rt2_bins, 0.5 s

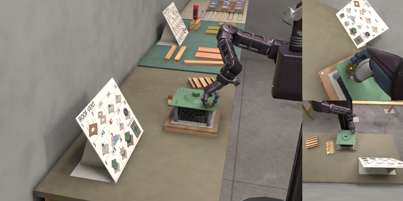R 397 139 149, 1 1 -100, 90 44 1, 18, tips 8 23 104, 20 54 105, 4 54 105, -9 36 47, -18 35 43. Base. Camera 264 1826 951, 22 -88 -43, -97 -25 2

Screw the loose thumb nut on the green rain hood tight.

0 128 128 128 128 128 128 172 114 101 138 130 144 133 128 143 133 128 128 128 128 128 128 128 128 128
